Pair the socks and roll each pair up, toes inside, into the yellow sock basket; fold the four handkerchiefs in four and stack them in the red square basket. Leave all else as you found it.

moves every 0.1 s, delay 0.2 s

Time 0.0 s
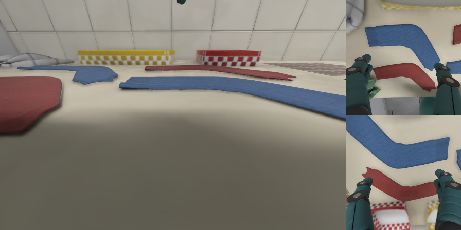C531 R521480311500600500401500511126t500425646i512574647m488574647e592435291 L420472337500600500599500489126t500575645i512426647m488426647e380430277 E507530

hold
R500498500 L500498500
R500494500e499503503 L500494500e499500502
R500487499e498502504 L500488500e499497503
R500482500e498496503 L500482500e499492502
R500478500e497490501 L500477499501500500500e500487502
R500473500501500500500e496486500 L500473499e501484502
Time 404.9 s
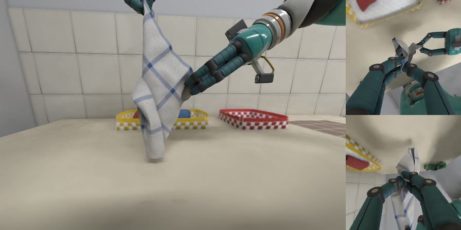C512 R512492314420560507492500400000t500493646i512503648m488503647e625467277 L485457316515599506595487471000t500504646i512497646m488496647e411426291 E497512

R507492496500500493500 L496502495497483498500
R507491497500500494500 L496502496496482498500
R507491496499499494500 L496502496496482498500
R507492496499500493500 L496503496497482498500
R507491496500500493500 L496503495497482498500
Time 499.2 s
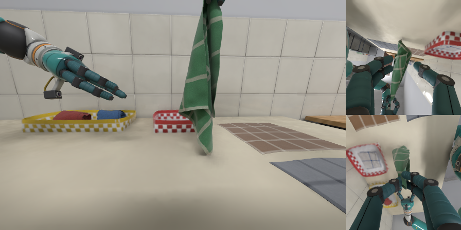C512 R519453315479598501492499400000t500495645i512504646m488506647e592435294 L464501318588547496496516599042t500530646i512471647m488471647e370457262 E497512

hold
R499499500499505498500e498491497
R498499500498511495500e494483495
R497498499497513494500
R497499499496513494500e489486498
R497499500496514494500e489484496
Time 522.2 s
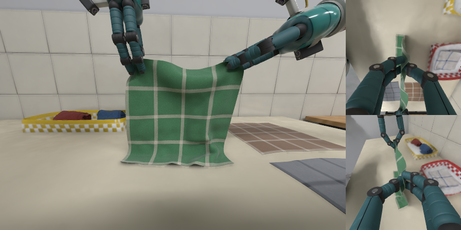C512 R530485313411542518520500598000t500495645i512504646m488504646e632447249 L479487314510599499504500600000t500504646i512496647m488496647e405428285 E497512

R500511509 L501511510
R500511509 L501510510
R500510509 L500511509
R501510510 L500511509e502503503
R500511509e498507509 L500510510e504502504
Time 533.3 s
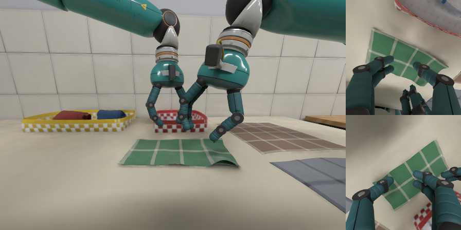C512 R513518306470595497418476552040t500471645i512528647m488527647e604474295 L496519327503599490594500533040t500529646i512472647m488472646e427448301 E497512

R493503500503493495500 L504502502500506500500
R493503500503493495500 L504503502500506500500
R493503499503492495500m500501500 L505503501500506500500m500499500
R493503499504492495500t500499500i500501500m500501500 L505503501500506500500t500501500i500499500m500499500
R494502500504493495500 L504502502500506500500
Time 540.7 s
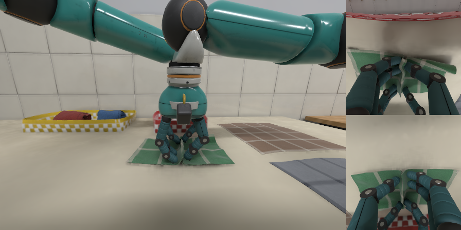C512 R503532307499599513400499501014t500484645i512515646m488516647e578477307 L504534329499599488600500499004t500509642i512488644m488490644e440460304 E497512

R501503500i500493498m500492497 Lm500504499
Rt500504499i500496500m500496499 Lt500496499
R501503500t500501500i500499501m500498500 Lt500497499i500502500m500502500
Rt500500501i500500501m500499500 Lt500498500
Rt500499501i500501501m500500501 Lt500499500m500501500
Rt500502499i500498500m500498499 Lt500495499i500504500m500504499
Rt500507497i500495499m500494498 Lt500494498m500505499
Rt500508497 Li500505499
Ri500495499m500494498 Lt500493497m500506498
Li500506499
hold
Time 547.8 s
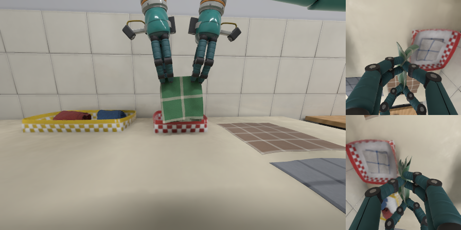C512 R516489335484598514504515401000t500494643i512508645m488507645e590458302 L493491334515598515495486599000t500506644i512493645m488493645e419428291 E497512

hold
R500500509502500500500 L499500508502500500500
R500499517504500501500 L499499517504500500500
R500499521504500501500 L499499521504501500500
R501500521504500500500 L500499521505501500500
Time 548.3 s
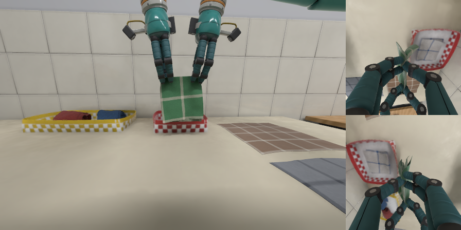C512 R516489337484598515504516401000t500494643i512508645m488507645e590458302 L493491335516598516495485599000t500506644i512493645m488493645e419428291 E497512

R500500521505500500500 L500499521505500500500e505500501
R500499521505500501500 L499500521505500500500e506499501
R500499521505500501500 L499499521505500500500e505501502
R500499521505501501500 L499499521505500500500
R500499521505501500500 L499499521505500500500
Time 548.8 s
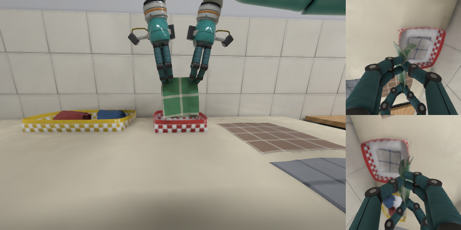C512 R515488348483596522505524403000t500494643i512508645m488507645e588459303 L493490346516596523496477597000t500506644i512493645m488493645e422429293 E497512

R500499521505500500500 L499499521505500500500
R500499521506500501500 L499499522505500500500
R500500521506500501500 L499500522505501500500
R500500521505500501500 L500500521505501500500
R500499521505500500500 L499499521506500500500
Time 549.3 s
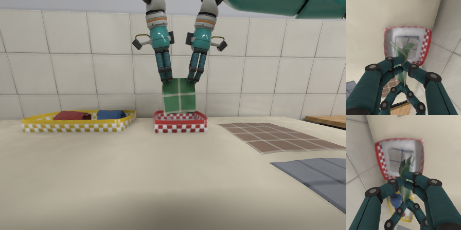C512 R515488359482593531504532405000t500494643i512508645m488507645e586459304 L493490358516594532495469595000t500506644i512493645m488493645e424431294 E497512

R500499521505500500500 L499500520505500500500
R500501520505500500500 L499501520505500500500
R500502519505501501500 L499502519505500500500
R500503517504501501500e497499501 L499503518505500500500
R500504516504500500500 L499504517504500500500
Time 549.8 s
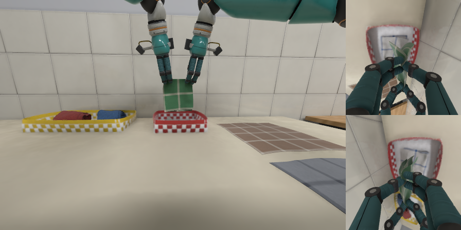C512 R515488370481590539505540409000t500494643i512508645m488507645e582460305 L492490369516590540496461592000t500506644i512493645m488493645e428434296 E497512

R500504516505500500500 L499504516504500500500
R500505516504500500500 L499504516504500500500
R499505516504500501500 L499505516505500500500
R499504516504500501500 L498505516505500500500
R499504515504500500500 L499504516504500500500
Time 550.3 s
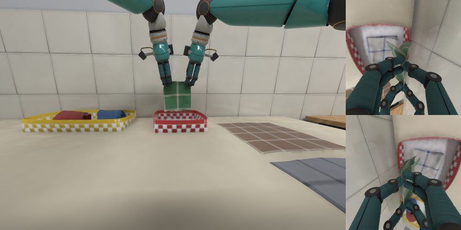C512 R515490379481587545504547412000t500494643i512508645m488507645e580461306 L492491378516587546496454589000t500506644i512493645m488493645e430437298 E497512

R499504515505500500500 L499504516504500501500
R500505515504500500500 L499505515504500501500
R500506514504500500500 L499505514504500500500
R500506512 L499505512503500500500
R500507509502500500500 L499506509502500500500
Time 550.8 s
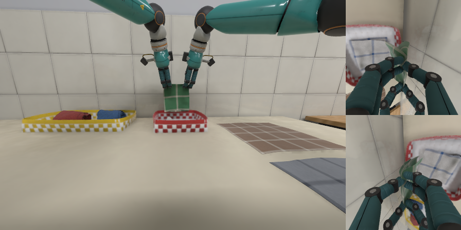C512 R514492388480583551504553415000t500494643i512508645m488507645e577463307 L492494386515584553496447585000t500506644i512493645m488493645e434441300 E497512

R500507506 L500507506502500500500
R500507503 L500507503
R500507501 L500507501
R500508501501500500500 L499508501
R500508501 L499509501
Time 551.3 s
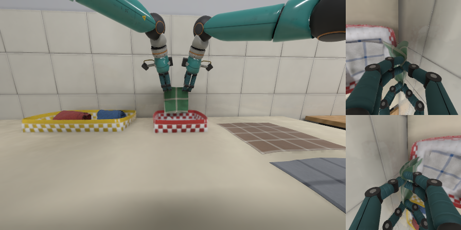C512 R514495392480582554504556417000t500494643i512508645m488507645e575465308 L491497391515582556496444583000t500506644i512493645m488493645e435444301 E497512

R501508500 L500509500
R501508499 L500508499
R501508498499500500500 L500508499499500500500
R500508497 L499507498
R500508496499500500500 L500508496499500500500
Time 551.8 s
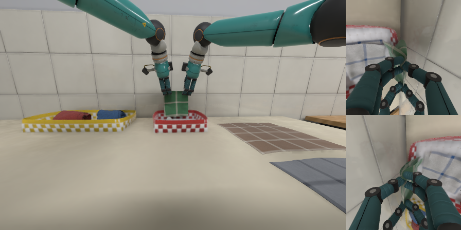C512 R514500392480581555504556418000t500494643i512508645m488507645e576467307 L491502391515582556496444583000t500506644i512493645m488493645e435446301 E497512

R501508496498500500500 L500508495498500500500
R501508495 L500508494
R500508494498500500500 L500508495498500500500
R500508494497501500500 L499508494497500500500e500499500
R501508494497501500500 L500508493497500500500
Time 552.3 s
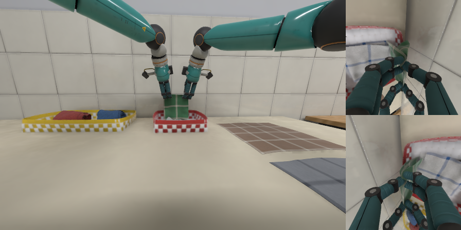C512 R514504390480583553504554416000t500494643i512508645m488507645e577469307 L492506389515583554496446584000t500506644i512493645m488493645e434447302 E497512

R501508493497500500500 L500508493497500500500
R501508492497500500500 L500508493497500500500
R500509492496500500500 L500509493496500500500
R500509493496500499500 L500509492496499500500
R501508493497500499500 L500509492496500500500
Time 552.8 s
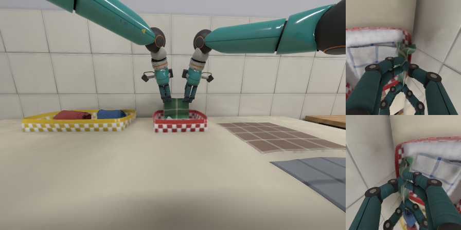C512 R514508386481585548504550413000t500494643i512508645m488507645e578471307 L492510385515586549496451587000t500506644i512493645m488493645e434447302 E497512

R501508492497500500500 L500509493497500500500
R501508493496500500500 L500508493497500500500
R500509493496500500500 L500508493497500500500
R500509492497500500500 L499508493496500500500
R501509492497500499500e502499499 L500509492496500500500
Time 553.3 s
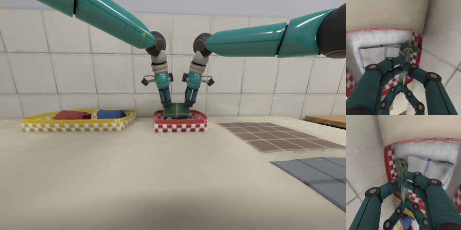C512 R514513382481589543504544410000t500494643i512508645m488507645e579472307 L492515381515589544496456590000t500506644i512493645m488493645e433449302 E497512

R501508493496500499500 L501509492497500500500
R501508493496500500500 L500509493497500500500
R500510492496500500500 L499510493496500500500
R501508493497500500500 L500508493496500500500
R501508493497500499500 L500508493497500500500
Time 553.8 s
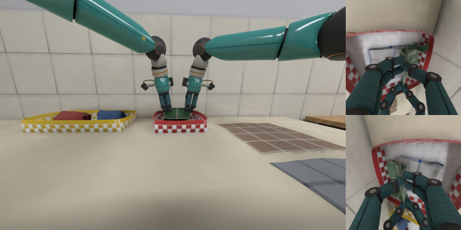C512 R514518378482591537504538408000t500494643i512508645m488507645e579474306 L492520377515591538496462592000t500506644i512493645m488493645e433451302 E497512

R501508493497500499500 L500508492497500500500
R500509493496500500500 L499509493496499500500
R500509492496500500500 L500509493496499500500
R501509492497500500500 L500509493497500500500
R501507493497500500500 L500507493497500500500
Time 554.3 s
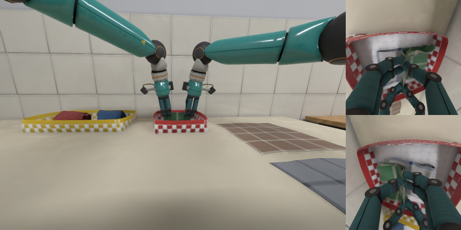C512 R514523374483593531504532405000t500494643i512508645m488507645e580476306 L492525373515594532496468595000t500506644i512493645m488493645e432452303 E497512

R500504496 L500504496
L500502498499500500500
hold
hold
R502501498497500499500 L501500498497500500500
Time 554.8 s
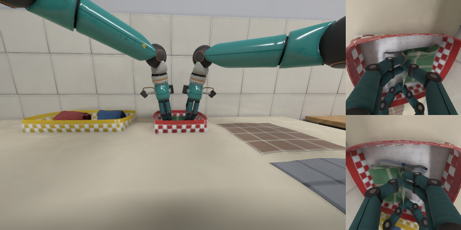C512 R514526371483595527504528404000t500494643i512508645m488507645e580477306 L492528370515595528495472596000t500506644i512493645m488493645e432454303 E497512

R503502496495500499500 L502501496495500500500
R503502495494500500500 L502502495494500500500
R503502495494501500500 L503503495494500500500
R504502494493500500500 L503503495494500500500
R503502495494500500500 L502502495494500500500
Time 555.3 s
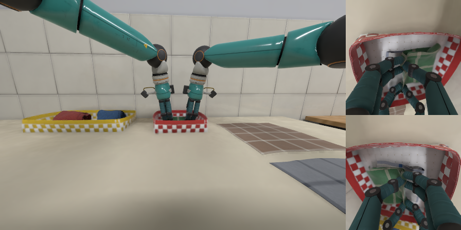C512 R515526370483596522505523403000t500494643i512508645m488507645e579477306 L493528368515596522496478598000t500506644i512493645m488493645e434455303 E497512

R502501497496500500500t500504498i500497499m500496499 L501500497496500499500t500496498i500504499m500504499
Rt500496501i500503501m500502501 Lt500504500i500498500m500497500
Rt500491502i500506501m500507501 L500500500t500509501i500493501m500493501
Rt500490502i500507501m500507501 Lt500509502i500492502m500492502
Ri500505501 Lm500494501
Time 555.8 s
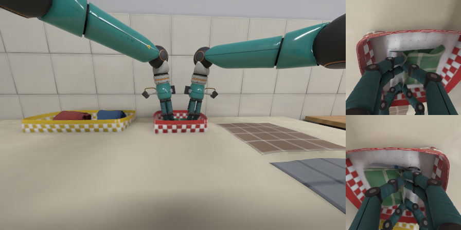C512 R516527367483598513504514401000t500493643i512508645m488508646e578477306 L494529366516598514495486599000t500507644i512493645m488493645e436457304 E497512

Rt500497501 Li500498501
R500500498497500499500 L500500497497500500500
R500500495494500499500 L501500495494500500500
R500501494493500500500 L501501495493500500500
R500501494492500500500 L500501494492500500500
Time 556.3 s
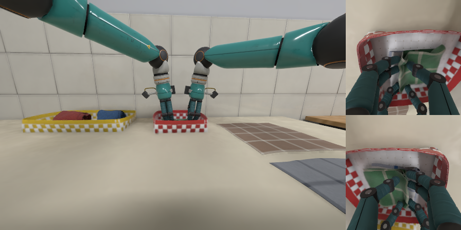C512 R517527367484598512504513401013t500484646i512514646m488514646e578477307 L494529366516598513495488599013t500516646i512486647m488485646e436457304 E497512

R501500494492500499500 L500500494492500500500
R500499494492500499500 L500500494492500500500
R500500494493500500500 L500500494493500499500
R500501495493500500500 L501500494493500499500
R501501494492500499500 L501500495492500500500
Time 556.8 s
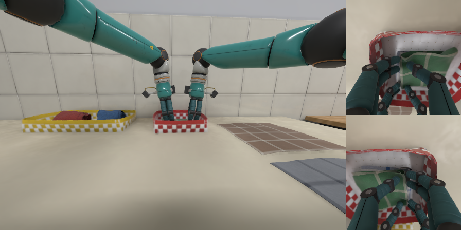C512 R517527364485599498505498400013t500484646i512514646m488514646e573477308 L494529362516599499495502600013t500516646i512486647m488485646e441460304 E497512

R500499494493500500500 L501500495493500500500
R500494497496500500500 L500495496496500500500
R500489499 L500489498
R499487500 L500486500
R500487500t500498500i500503500m500503500 L500487500t500503500i500497500m500497500
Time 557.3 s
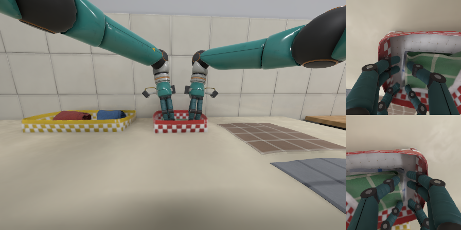C512 R517527361485598486505487401013t500484646i512514646m488514646e570476308 L494529359517598487495514599013t500516646i512486647m488485646e445463304 E497512

R501485500502500501500 L499485500502500499500
R502484500505501501500t500496500i500504500m500504500 L498484499505500499500t500503500i500496500
R503483499506501502500t500496500i500504500m500504500 L497483498506500499500t500504500i500496500m500496500
R503483498506500502500e517492497 L497483498506500499500i500496500
R503484499506500502500t500495500i500505500m500505500e516491497 L497483499506500499500t500505500i500495500m500495500
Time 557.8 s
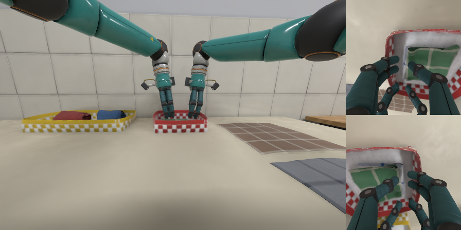C512 R517519361484598490504490401018t500482646i512517646m488517647e572473308 L494521359517598491495510599019t500518646i512483647m488483646e442457304 E497512

R502485499506500502500 L498485498506500499500
R502490499 L499490499
R501496500m500501500 L499497500501500499500
R500500501500500500500
L500501500
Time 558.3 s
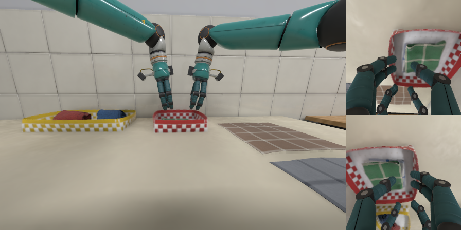C512 R518511360481598500504500400030t500476646i512523647m488523647e579469307 L493513359519598501496500600029t500524646i512477647m488478646e433450302 E497512

R502500498t500499500i500501500m500501500 L502500498t500501500i500499500m500499500
R511499489500500499500 L509499490500500501500
R522499480500500498500t500498500i500502500m500502500 L516498481500500502500t500502500i500498500m500498500
R527498476 L519498476500500503500
R527497475500500498500t500498500i500502500m500502500 L519499475t500502500i500498500m500498500e506487498
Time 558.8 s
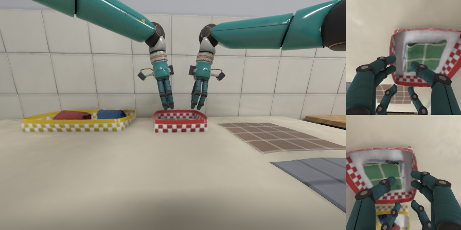C512 R520511358481598500504500400031t500475646i512524647m488523647e582469306 L494513357519598501495500600031t500525646i512477647m488477646e433450302 E497512

R527498475 L520498476500500502500m500498500e508489498
R527498476500499498500t500498500i500502500m500502500 L520498476499500502500t500502500i500498500m500498500e510491498
R527499476499499498500 L520499476499500502500
R527497476500500498500t500498500i500502500m500502500 L519497476500500502500t500502500i500498500m500498500
R527498475500500498500e526491480 L519498476500500502500
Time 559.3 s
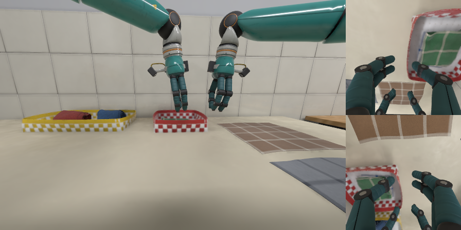C512 R535510345485599501505501400036t500473646i512526647m488526647e599469298 L505512344515599501495500600036t500527646i512474647m488474647e436444301 E497512

R527498475499500498500t500498500i500502500m500502500 L519499476499500502500t500502500i500498500m500498500
R527497476499500498500 L519498476499500502500
R527498475499500498500t500498500i500502500m500502500 L520499475499500502500t500502500i500498500m500498500
R527498476500500498500 L520498476500500502500
R527499476500500498500t500498500i500502500m500502500 L520499476500500502500t500502500i500498500m500498500
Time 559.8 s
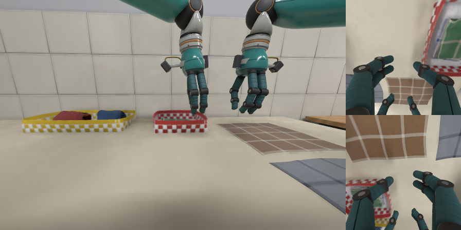C512 R549509332489599500505501400041t500470646i512528647m488528647e614466286 L515511331511599500495500600041t500530646i512472647m488472647e443440300 E497512

R526499476500499498500i500502500m500502500 L519500476500500502500m500498500
R525500476500499498500 L519501476500500502500
R524502476499500498500 L520502476500500502500
R523504477 L520504477
R522505478500500499500 L520505477499500501500
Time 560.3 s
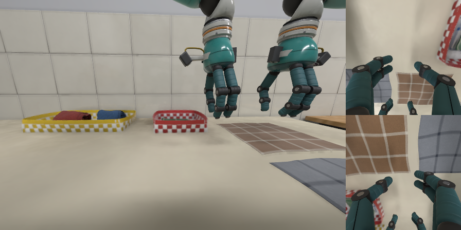C512 R564509319492600501505502400046t500468646i512531647m488531647e625460271 L526510318508600500495500600045t500532646i512470647m488469647e451437298 E497512

R522505478500499499500 L520506477500500501500
R521506478 L520507476500500501500
R521506478500500499500 L519507476500500501500
R521507478500500498500 L520507477
R521507478 L520507477500500501500
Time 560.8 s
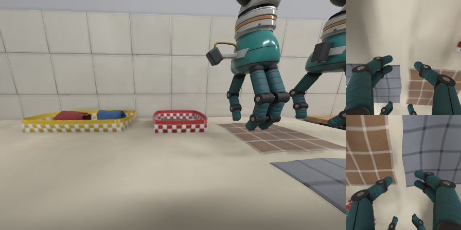C512 R575511306494600501506501400046t500468646i512531647m488531647e632451254 L536513306505600500495500600046t500532646i512470647m488469647e462437295 E497512

R521507478 L519508477
R521506478499500499500e498481468 L519507476500499501500
R521506478 L520507476500499501500
R521507478500499499500 L520507477500500501500
R522507477 L520507477500500501500
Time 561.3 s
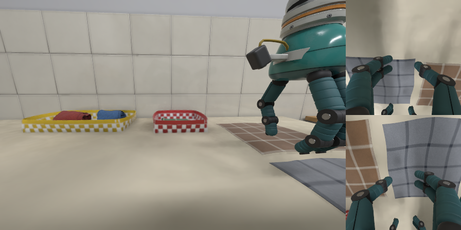C512 R587515294497600500506501400046t500468646i512531647m488531647e632439236 L547517293503600500494500600046t500532646i512470647m488469647e474438291 E497512

R521506477500500499500 L519507477
R521507478500500498500 L519508476500500501500
R521507478 L520507477
R521507478499500499500 L520507477500500501500
R519506479499500499500 L518507478
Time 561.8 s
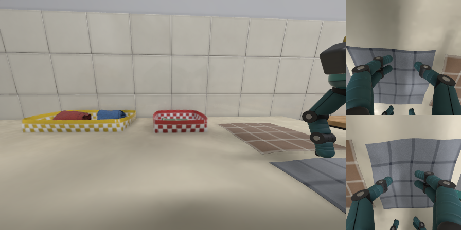C512 R598519283499600501506501400046t500468646i512531647m488531647e627430221 L558521281501600500494500600046t500532646i512470647m488469647e486440285 E497512

R512504487 L511505486
R505501495 L504501495
hold
hold
R500503502 L500503502
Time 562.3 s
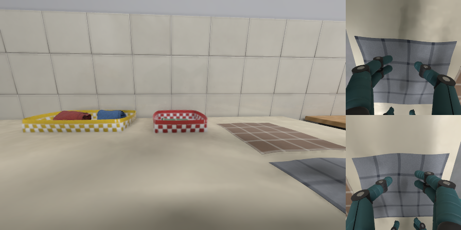C512 R606522275500600500506500400046t500468646i512531647m488531647e623426213 L565523272500600500494500600046t500532646i512470647m488469647e494443279 E497512

R500507503500501500500 L500507503500499500500
R499510504500502500500 L501510505
R499511504500503500500 L501511506500499500500
R500511504500503500500 L500511505
R500511504500503500500 L500510505500499500500
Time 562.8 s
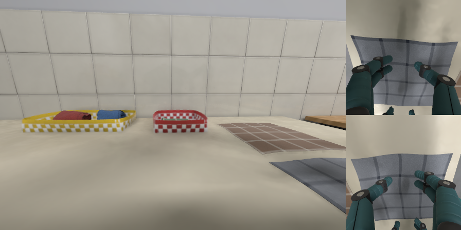C512 R606524276500600500505500400046t500468646i512531647m488531647e624427215 L565526273500600500493500600046t500532646i512470647m488469647e495445279 E497512

R500509504 L501509504
R500508503500501500500 L501508504
L500505502
R500501501
hold
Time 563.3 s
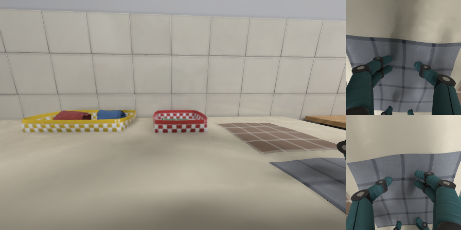C512 R605529278500600500501500400046t500468646i512531647m488531647e626429220 L565531275500600500492500600046t500532646i512470647m488469647e495448280 E497512

hold
hold
R500502500 L500502500
R500504500 L500503500
R500505500 L500504500
R500504500500501500500 L500504501
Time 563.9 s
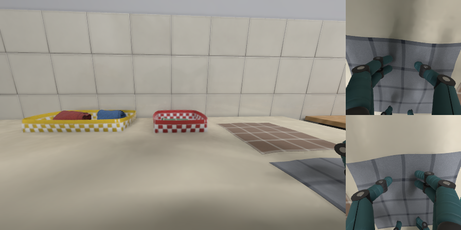C512 R606530278500600500501500400046t500468646i512531647m488531647e627429220 L565532276500600500492500600046t500532646i512470647m488469647e495448280 E497512

R500504499 L500505500
R500504499 L500505500
R500499500 L500500500i500499500
hold
hold
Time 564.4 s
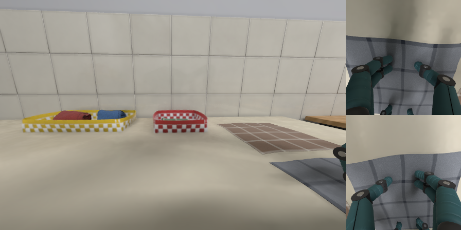C512 R605532278500600500500500400046t500468646i512531647m488531647e627430222 L565533276500600500492500600045t500532646i512470647m488469646e496450280 E497512

hold
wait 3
R500501500 L500501500
R500502500 L500502500
R500503500
R500503500 L500502500
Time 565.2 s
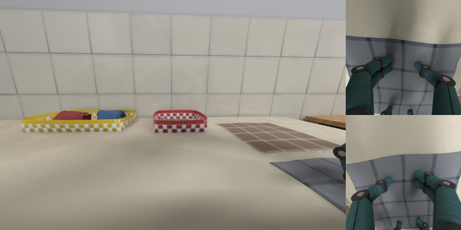C512 R605532278500600500500500400046t500468646i512531647m488531647e627429221 L565533276500600500492500600046t500532646i512469647m488469647e495449280 E497512

R500503500 Li500499500
R500502500 L500503500
R500503500
hold
hold
Rt500505500i500495500m500495500 Lt500495499i500504500m500504500
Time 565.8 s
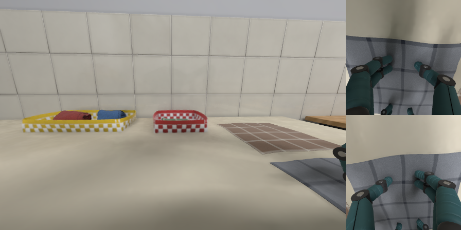C512 R606533278500600500500500400046t500468646i512531647m488531647e627430222 L565533276500600500492500600046t500532646i512469646m488469646e496450280 E497512

R500502500
Ri500495500m500495500 Li500504500m500504500
Rt500504499 Li500501500m500501500
Rt500509498i500494499m500494499 Lt500493498i500505499m500505499
Rt500514496i500490498m500490498 Lt500488497i500509498m500508498
Lt500488497i500509498m500509498
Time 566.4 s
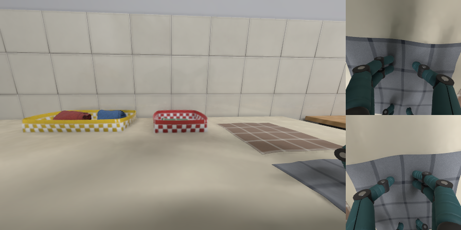C512 R606533278500600500500500400036t500473645i512526647m488526646e627430222 L565533276500600499492501600038t500527645i512472646m488473646e496450280 E497512

R500502501t500510497i500491498m500491498 Lt500491498i500508499m500508499
Rt500507499i500493499m500493499 L500502500t500493498i500506499m500507499
R500502500i500494499m500494499 Lt500495499i500506500m500506500
Rt500503500 L500502500t500495500i500505500m500505500
R500502500t500500501i500499501m500499501 Lt500496500i500504500m500504500
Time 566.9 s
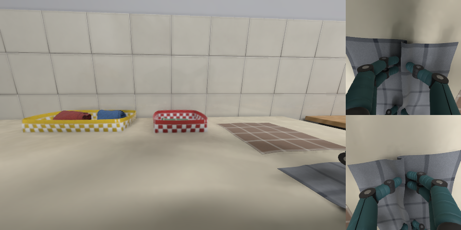C512 R605533278500600500500500400008t500489641i512514644m488514644e628430223 L565534276500600500492500600012t500513641i512484644m488484644e496450280 E497512

Rt500498502 Lt500498500
Rt500497502i500502502m500502502 L500503501t500501501i500501501m500500501
R500503501t500497502i500503502 Lt500503502i500499502m500499502
Lt500504502i500498502m500497502
R501503500t500499501i500501501m500501501 Lt500501501m500499501
Rt500503499i500498500m500498500 L500503500t500496499i500502500m500502500
R500502500t500507498i500495499m500494499 Lt500492497i500505499m500505499
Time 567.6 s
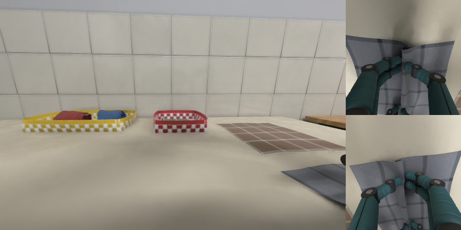C512 R605533278500600500500500400006t500489643i512512645m488512644e628430223 L565534276500600500492500600007t500512643i512488644m488488644e496450280 E497512

Rt500508497i500494499 L500502500
Ri500495499m500495499 Lt500494498i500505499m500505499
R501502501t500505498i500496499m500496499 L499502501
Ri500496499m500496499 Lt500497500i500503500m500503500
R500502500 Lm500504500
